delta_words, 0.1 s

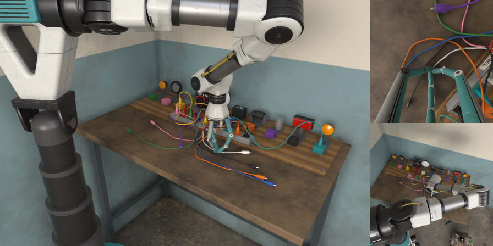R 113 596 932, 1 100 -1, 63 0 78, 0, tips 0 0 199, -3 8 198, -9 3 199. Base. Camera 608, -1 46 89, 100 1 0

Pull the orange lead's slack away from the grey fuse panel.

R left 4 down 3 tipaway 0 open 1t500510496i494488497m511496496 B500500500
